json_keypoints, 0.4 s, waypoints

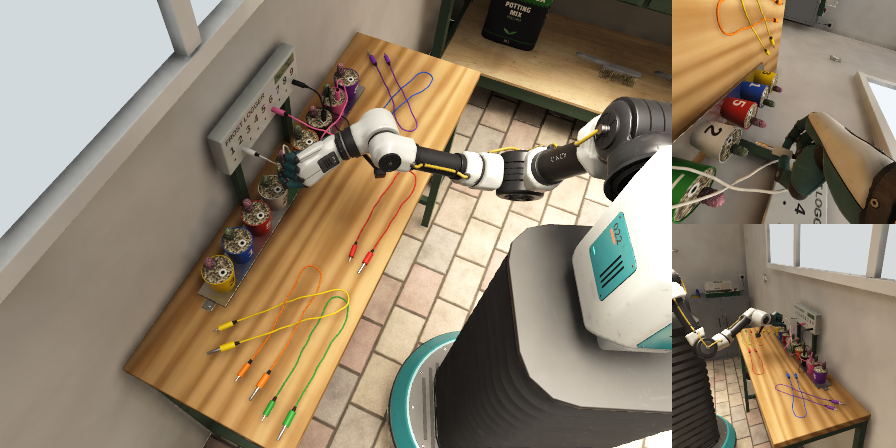R 578 -322 166, 83 -35 -42, 39 92 1, 1, tips 16 35 105, 18 58 108, 7 45 62, -10 43 55, -22 41 51. Base. Camera 421 337 1064, 4 -50 -86, -100 -6 -1
{"arm": {"points": [478.2, -279.7, 217.2, 574.1, -332.0, 166.3, 582.6, -312.3, 166.6], "thumb": [16.3, 35.2, 105.4], "index": [18.3, 57.7, 108.4], "middle": [6.7, 45.5, 62.1], "ring": [-10.0, 43.3, 55.5], "little": [-22.4, 41.5, 50.9]}, "base": [0.0, 0.0, 0.000]}

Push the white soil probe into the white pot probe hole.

{"arm": {"points": [509.5, -292.4, 183.8, 606.7, -343.8, 134.7, 614.4, -325.3, 134.7], "thumb": [19.3, 49.7, 98.4], "index": [21.3, 43.7, 99.9], "middle": [6.7, 45.4, 62.2], "ring": [-10.1, 42.7, 54.6], "little": [-21.5, 41.9, 50.6]}, "base": [0.1, -0.1, 0.000]}
